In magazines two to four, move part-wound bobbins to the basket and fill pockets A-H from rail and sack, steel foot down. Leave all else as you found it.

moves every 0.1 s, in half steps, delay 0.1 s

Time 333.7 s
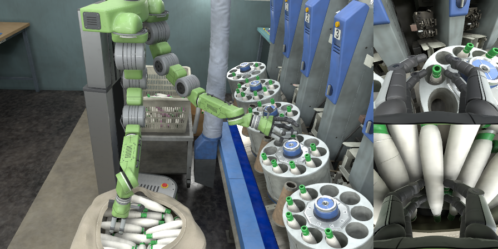C530 R435752470477597499506500400034t519472645i518522643m482524645r482474645e446661542 L617664524595510471470512406035t519526646i518475646m482474647r482526646e503646597

Ri500507503m500503501r500498501
Rt500500501i500508503m500503501r500498501
Rt500501500i500506503m500501501r500501500
Rt500507498i500498501m500492498r500510498
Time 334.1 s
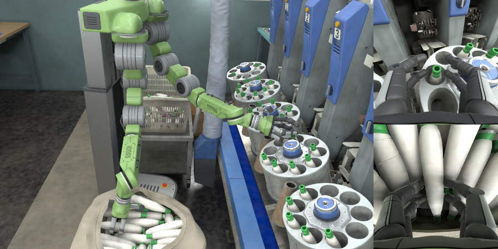C530 R435752470477597499506500400035t519471646i518523644m482527646r482472646e446661542 L617664524595510471469512406035t519526646i518475646m482474647r482526646e503646597

Rt500514496i500489498m500482494r500519494
Rt500516495i500486497m500480493r500521493
Rt500516495i500485496r500520493
Rt500516495i500484496m500481494r500521493
hold
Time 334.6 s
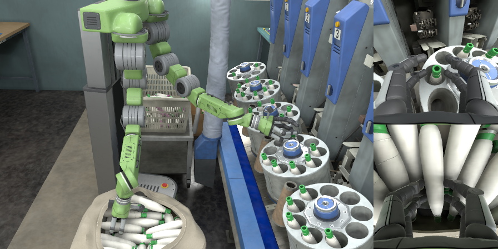C530 R435752470477597498506500400032t519473645i518521643m482524645r482475645e446661542 L617664524595510471469512406035t519526646i518475646m482474647r482526646e503646597

hold
R499504502 L489474500t500506500i500493500m500494500r500506500
R501498503501500498500 L478450500t500509500i500490500m500491500r500509500
R507484503502500486500 L462444502504498495500
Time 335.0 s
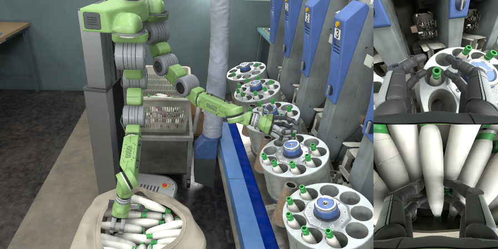C530 R435752470478598499506500400032t519474645i518522644m482524645r482476645e446661542 L615659524595510471469512406045t519531646i518470646m482470647r482530646e501645598

R514468502501500470500 L448450505508496490500i500495500
R521456502502500464500i500482493m500479492r500519493 L438466509510496487500
R529452503503500462500 L428482511510496487500
R533450503503500467500t500512496i500485495m500483494r500515495 L425496514511494489500
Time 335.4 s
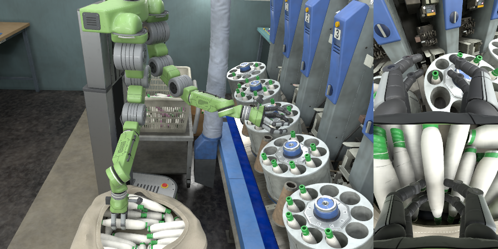C530 R440744470503600500506500400032t519474646i518522645m482524646r482476645e446658544 L602651525596505473473522406054t519535646i518465646m482466647r482535646e492649602

R535450504503500473500t500514495i500483494m500481493r500518494 L425506514511496489500
R542454502502500484500i500481493m500479492r500519493 L426516513511498489500
R551456502 L426522513513496490500
R564452496506494502500 L429530510513496490500
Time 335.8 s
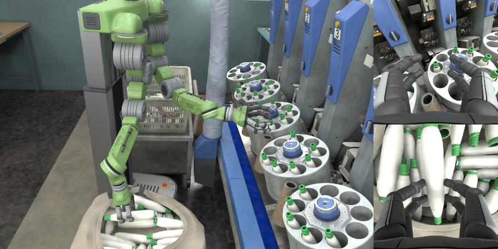C530 R450734471515599501506500400032t519474645i518522645m482524646r482476645e446654545 L585654528597500476477532408054t519535646i518465646m482465647r482535646e482655608

R576450490512488507500 L432538507512498492500
R587456478515486511500 L436544504512500492500
R596466472515484515500 L439548501512500492500
R602476477514484519500 L442550500511500494500
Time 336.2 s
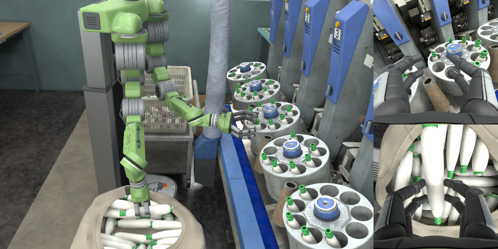C530 R469725467505599512516511402032t519474645i518522645m482524646r482476645e448650533 L571663529597497476480542411054t519535646i518465646m482465647r482535646e475660612

R607484488509484519500 L441552502513500495500
R606488505503482519500 L444552505511500494500
R606488520497482518500 L445554508511500494500
R601486537491484518500 L445554508511500494500
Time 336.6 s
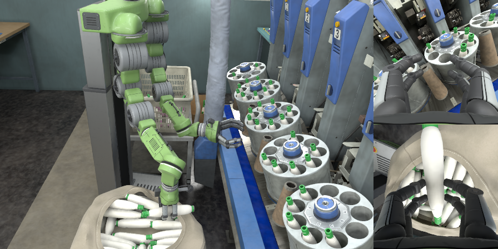C530 R492722467488598515526518405032t519474645i518522645m482524646r482476645e459647521 L559675529597495476482550416054t519535646i518465646m482465647r482535646e470664615

R593484552486484518500 L445554508511502494500
R584482563483484515500 L445552508509502495500
R581480570480484511500r500518494 L445554508509502495500
R574480578478484511500 L445552508509502495500
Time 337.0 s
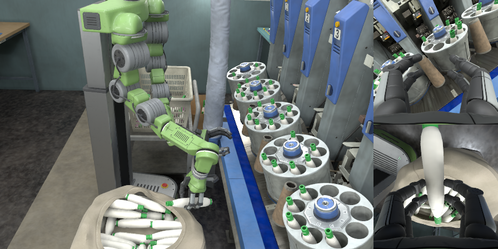C530 R512718479474597500536509407032t519474645i518522645m482524646r482476645e468645525 L547687531596493474483557420054t519535646i518465646m482465647r482535646e466667618

R568478582477484508500e524500536 L444552509509502495500e492506503
R562476586476482505500 L444552509509502493500e490508498
R558476591474482505500 L444550509509502493500e489510495
R552476595472482504500 L440546510509504493500e488510497
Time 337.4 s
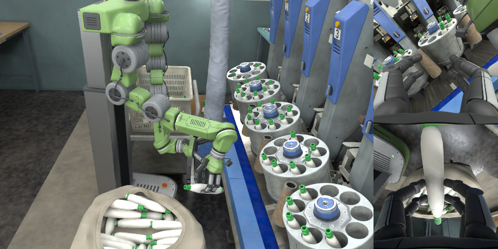C530 R526714497470592477548494413032t519474645i518522645m482524646r482476645e472644534 L534699533595490472484564425054t519535646i518465646m482465647r482535646e464669618

R549474596473480502500 L436540508509504493500
R544472598472480499500 L435526501511506489500
R539472600473480497500 L435506490512508487500
R535472599474480496500i500480492m500480493r500518495 L451480473512510487500
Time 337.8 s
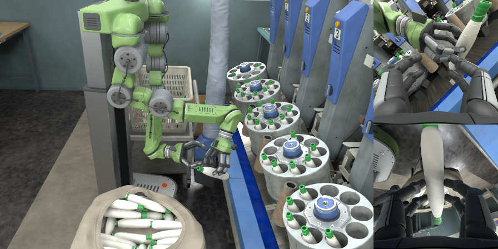C530 R537708517475585453561476424032t519474645i518522645m482524646r482476645e477642543 L520705533593485466486571431053t519534646i518465646m482465647r482535646e461670617

R531474593474480496500 L470462462510510487500
R519484558484488498500 L487470473506506492500
R505494519496496498500
hold
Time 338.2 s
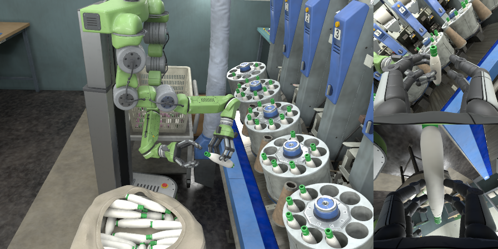C530 R542704530482578440567466434032t519474646i518522644m482524646r482476645e479641550 L516699527590482461487575435054t519534646i518465646m482465647r482535646e460669616

hold
hold
hold
hold
hold
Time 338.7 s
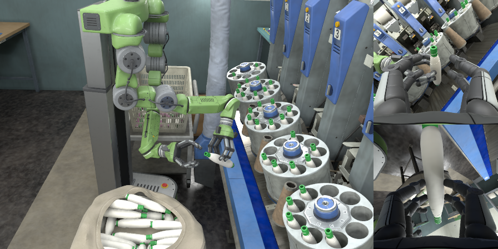C530 R542704530482578441567466434032t519474646i518522644m482524646r482476645e479641550 L516699527590482461487575435054t519534646i518465646m482465647r482535646e460669616

hold
Re504492502 L525494493495498502500t500495500i500505500m500506500r500495500e507482483
L549488486491498507500t500489500i500511500m500511500r500489500
R500500500 L559486483489498511500t500489500i500512500m500512500r500488500
L554488483492498510500t500489500i500512500m500512500r500488500
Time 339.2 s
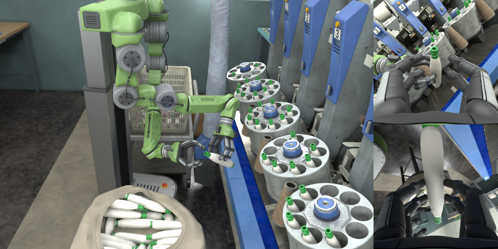C530 R541704530482578441567466434032t519474646i518522644m482524646r482476645e479640550 L523698525591483463486571431040t519527646i518471647m482472647r482529646e462667612

L532490490493498506500t500489500i500512500m500512500r500488500
Lt500498500i500503499m500503499r500497499
Lt500497498i500507497m500507497r500493497
hold
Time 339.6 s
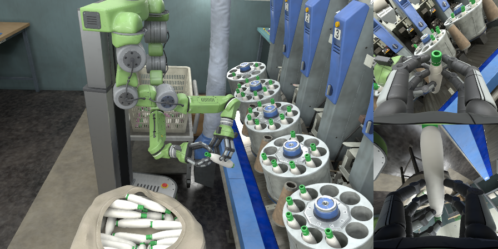C530 R542704530482578441567466434032t519474646i518522644m482524646r482476645e479640550 L529697523592485465484568428021t519518646i518482646m482480647r482521646e464666610

L499498502t500494499i500508499m500510498r500490498
Li500505499m500509498
Rt500511497i500485494m500485495r500514496 Li500505499m500510498r500490498
Rt500504499i500495498m500495499r500505499 Lt500495499i500506498m500511497r500488497
Rt500499500i500501500m500501500r500499500 Lt500494498i500508498m500512496r500487496
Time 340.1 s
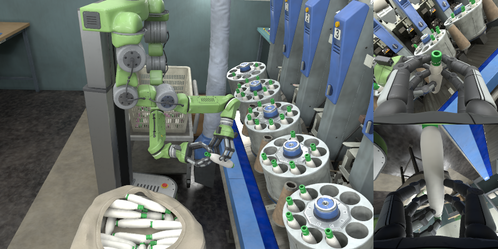C530 R542704530482578441567466434033t519474646i518522644m482525646r482476645e480640550 L529697523592485465484568428015t519516646i518485645m482482647r482519646e464666611

Rt500499500i500501500m500501500r500499500 Lt500493497i500509497m500513495r500486495
Rt500498500i500501500m500501500r500498500 Lt500493497i500511496m500515494r500484494
Rt500498500i500502500m500502500r500498500 Lt500492497i500512495m500516494r500483494
Rt500494500i500507501m500507500r500493500 Lt500491496i500513494m500517493r500482493
Rt500492500i500512501m500510500r500490500 Li500514494m500518493r500481493
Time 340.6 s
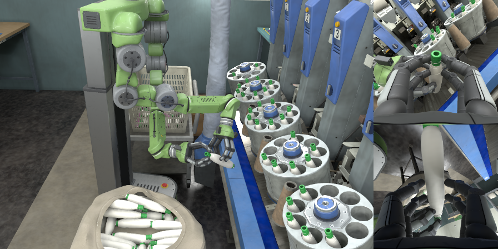C530 R542704530482578441567466434040t519470646i518526645m482528646r482472646e479640550 L529697523592485465484568428014t519515646i518486645m482483646r482519646e464666611

Rt500493501r500491501 Lt500490496i500515494m500520492r500480492
Ri500507501 Lt500489495i500516493m500521491r500478491
Rm500502501 Lt500488495i500517493m500522491r500477491
Lt500487495i500518492m500523490r500476490
hold
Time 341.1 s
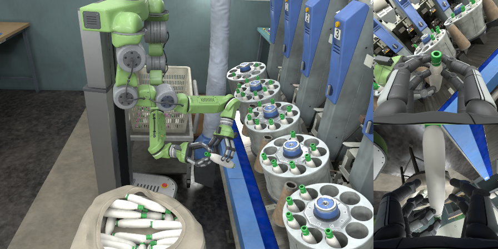C530 R542704530482578441567466434058t519463647i518537646m482537647r482463647e479640550 L529697523592485465484568428013t519515646i518486645m482483646r482518646e464666611

hold
R500492504
R509462525
R520430545503500499500e519470517 L500494500
R538416535510500496500e527472509 L509476499497498501500
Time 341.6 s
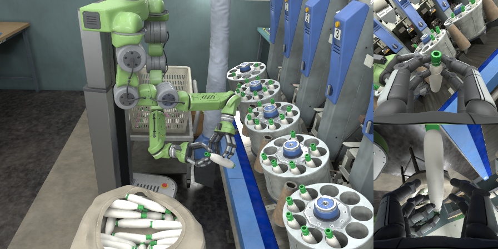C530 R544696535482579441567466434058t519463647i518537646m482537647r482463647e481637552 L530696523592485465484568428013t519515646i518486645m482483646r482518646e464666611

R551414512516500492500 L518456499494496504500
R557416487521500491500 L520448498491494505500
R558420465524502490500 L521446496491494505500
R553426444525504491500 L521446496491496505500
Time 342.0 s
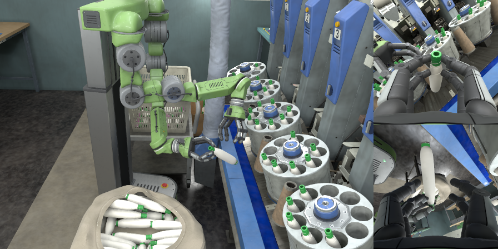C530 R557678533487588454565472429058t519463647i518537646m482537647r482463647e489629549 L534686522594487469484563424013t519515646i518486645m482483646r482518646e464664612

R544436430525504493500 L520446498492496503500
R531448415525506493500 L522446500492494503500
R517458405525506491500 L522446500491494505500
R503468399525506491500 L520446499493496506500
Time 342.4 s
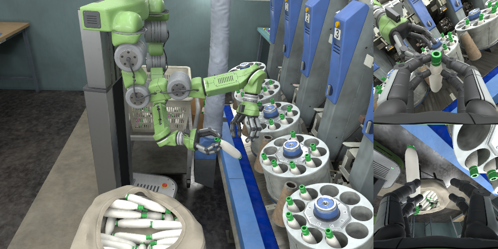C530 R564667515491596473560484422058t519463647i518537646m482537647r482463647e494621538 L540674522596489473484558420013t519515646i518486645m482483646r482518646e465662612

R490478398524506490500e500494437 L519446501493498506500
R479484398524508490500e495502439 L521444502491498505500
R468492398524508490500e487498438 L520446504491496505500e503494497
R460498403522508489500e477498441 L521446502491496505500e507494494
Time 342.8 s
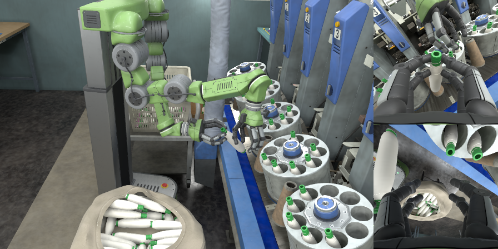C530 R560664492497600492555495417058t519463647i518537646m482537647r482463647e492620524 L544663522597493476483552416013t519515646i518486645m482483646r482518646e467659612

R450502406522508489500e474504442 L521446502492498503500
R444504410520508489500e468506448 L522446505492498503500e503492499
R438508414518508488500 L521448507493498506500e509486495
R431510420516508487500 L521446507493498506500
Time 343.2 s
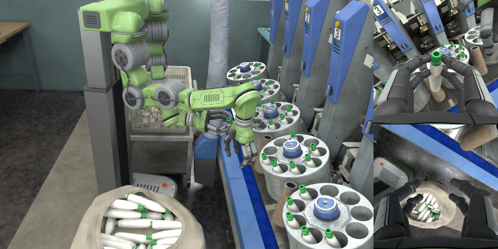C530 R549665472506599508550504413058t519463647i518537646m482537647r482463647e485621513 L549652522597495478482547413013t519515646i518486645m482483646r482518646e468657611

R425514424513510488500 L521444507491498505500
R422518431513510490500 L521448507491500505500
R418522436510510491500 L524446505491500507500
R417528444507512494500 L525448508491500507500
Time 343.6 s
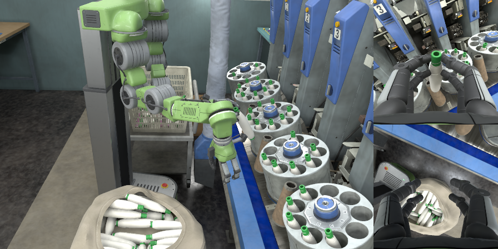C530 R532670457516597518544509411058t519463647i518537646m482537647r482463647e475623505 L555640523598499478481540411013t519515646i518486645m482483646r482518646e470653609

R414534452505512498500e462526482 L527448509491500505500
R413540460502512501500e463530489 L529450508491502505500
R413548470498514504500e463534500 L530450506491502507500
R414552482495514507500e463540515 L533454509491502507500e517472490
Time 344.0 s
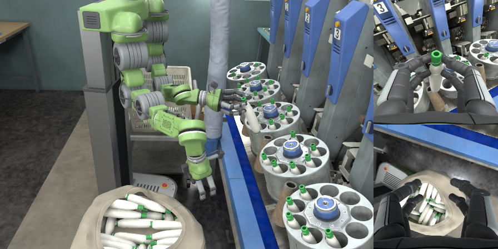C530 R516677448518597519536511407058t519463647i518537646m482537647r482463647e468627503 L561631524597502478478534408013t519515646i518486645m482483646r482518646e472651608

R412558492492516508500e463544526 L536458508489502506500
R412556505490518509500 L540460508489504506500
R413554518488520513500 L545468506488504508500
R413544531489522515500 L548474505488504508500
